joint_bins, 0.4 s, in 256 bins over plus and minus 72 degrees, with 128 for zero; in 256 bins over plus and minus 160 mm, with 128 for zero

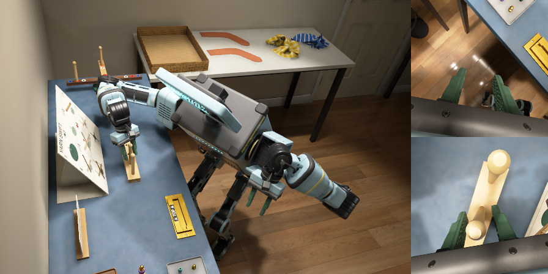R joints -47 114 105 128 111 -89 -21, 415 -231 73, 2 29 -96, 100 -7 0, 40. L joints 156 77 -71 130 110 -110 56, 385 349 193, 34 0 -94, 0 -100 0, 44. Torso joints 227. Base. Camera 1159 577 1147, -65 -39 -65, -60 79 12

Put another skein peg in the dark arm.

128 128 127 128 127 129 128 92 128 128 128 128 128 128 128 102 128 128 128 128
